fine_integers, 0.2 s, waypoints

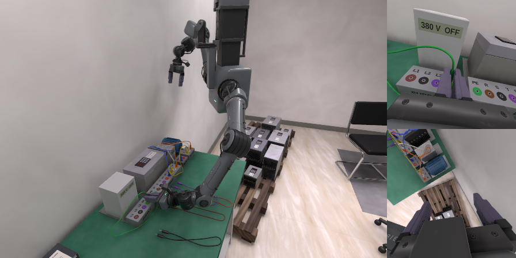R 312 -185 483, 18 5 -98, 61 -79 7, 94. L 529 453 83, 85 -47 -22, -49 -87 0, 10. Base. Camera 417 1217 817, -14 -88 -45, -99 17 -2
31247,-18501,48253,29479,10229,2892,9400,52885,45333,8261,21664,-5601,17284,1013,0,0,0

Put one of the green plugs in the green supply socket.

31258,-18516,48271,29478,10228,2890,9400,52802,45255,7513,21684,-5568,17275,41,0,2,-2
